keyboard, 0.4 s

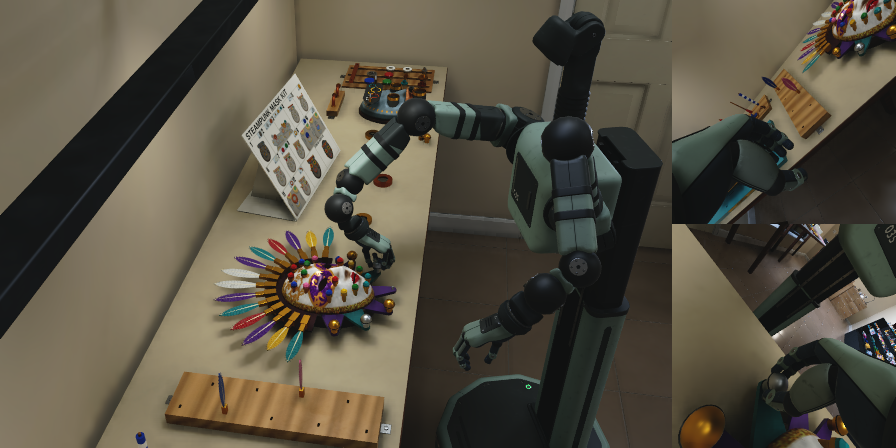R 89 1185 1444, -1 100 0, 99 1 -11, 19, tips 13 23 104, 20 53 105, 5 56 105, -8 34 54. L 250 1010 950, 0 100 0, 100 0 -7, 27, tips 13 -20 104, 18 -58 105, 3 -59 105, -10 -59 102. Base. Camera 1249, -1 59 81, 100 1 0

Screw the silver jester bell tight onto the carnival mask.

R> s1 k1 e46 x15 index 0 -1 -1 middle 0 -1 -1 ring 0 0 -2 L> x1
